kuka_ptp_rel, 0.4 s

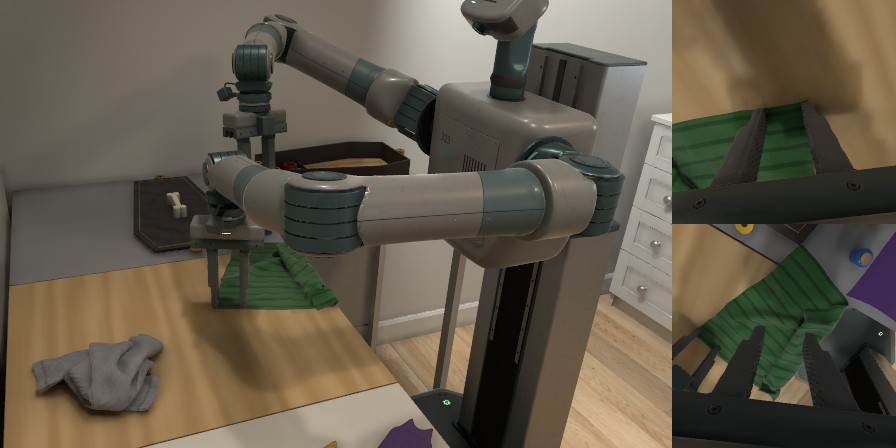R joints 119 62 -106 131 -70 81 -44, 438 -267 921, 0 14 -99, -93 -35 -5, 44. L joints 93 3 -100 92 -87 80 -23, 546 -103 774, 0 0 -100, 93 -37 0, 41. Torso joints 556. Base. Camera 804 915 1423, -38 -82 -42, -92 40 6

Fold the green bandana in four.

R: PTP_REL {A1 -0.04, A2 -0.01, A3 -0.02, A4 -0.11, A5 0.00, A6 0.00, A7 -0.10}
L: PTP_REL {A1 -0.33, A2 0.02, A3 -0.22, A4 -0.12, A5 -0.29, A6 -0.21, A7 -0.09}
